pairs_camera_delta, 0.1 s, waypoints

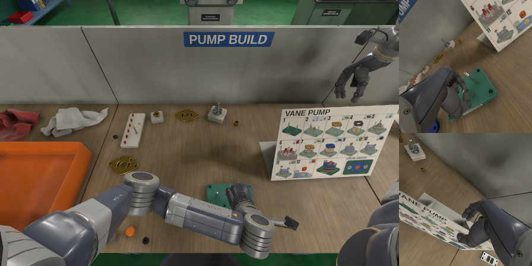R 494 -122 591, 1 91 42, -2 -42 91, 40, tips 15 20 124, 24 75 125, 6 74 125, -10 40 66, -21 39 60. L 140 242 624, 0 55 83, -1 83 -55, 0, tips 17 -35 106, 19 -54 108, 6 -44 65, -10 -43 57, -22 -41 52. Base. Head 0 53. Camera 705, 0 -60 -80

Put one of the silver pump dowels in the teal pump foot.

R: position x=+0 y=+0 z=+0 rotation rx=+0.1 ry=+0.1 rz=+0.0 grip=+1 thumb thumb_x=+1 thumb_y=+1 thumb_z=+0 index index_x=+0 index_y=+0 index_z=+0 middle middle_x=+0 middle_y=+0 middle_z=+0 ring ring_x=+0 ring_y=+0 ring_z=+0 little little_x=+0 little_y=+0 little_z=+0 | L: position x=-1 y=+2 z=+1 rotation rx=+0.0 ry=-0.3 rz=-0.4 thumb thumb_x=+0 thumb_y=-4 thumb_z=-1 index index_x=+0 index_y=+4 index_z=-2 middle middle_x=+0 middle_y=+0 middle_z=+1 ring ring_x=+0 ring_y=+0 ring_z=+0 little little_x=+0 little_y=+0 little_z=+0 | base forward=+0 left=+0 turn_left=+0.0 | head pan=+0.4 tilt=-0.1
